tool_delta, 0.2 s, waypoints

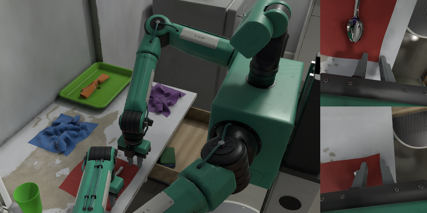R -86 914 806, 0 100 1, 91 0 -41, 27. L -167 914 642, 0 100 0, 91 0 -41, 25. Base. Camera 1692, 0 62 78, 100 -1 0

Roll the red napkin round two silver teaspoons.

R498501516501500500500 L498501516500500500500 B501500500
